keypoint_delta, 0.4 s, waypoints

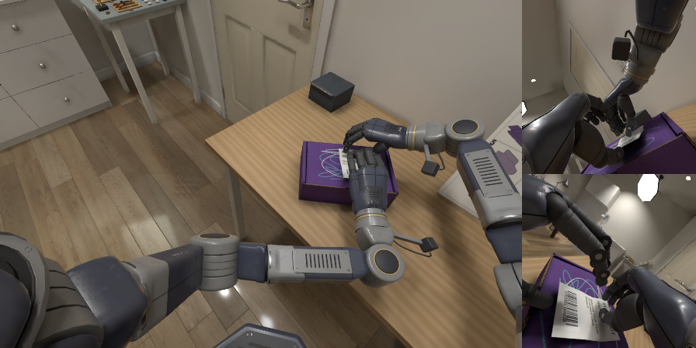R 245 505 472, -41 88 23, -77 -47 43, 13, tips 15 32 124, 21 61 125, 4 60 126, -13 62 122, -27 63 109. L 247 479 386, 7 53 85, -4 85 -53, 55, tips 15 -12 124, 21 -81 126, 4 -81 125, -12 -81 121, -28 -84 109. Base. Head 12 52. Camera 1385, 0 79 62, 100 0 0

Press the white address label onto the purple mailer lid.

R498497479510507494490495504t495488502i500501499m500500500r500500499l500500500 L453466452507507489514519490t500500500i500500500m500500500r500500500 B500500500
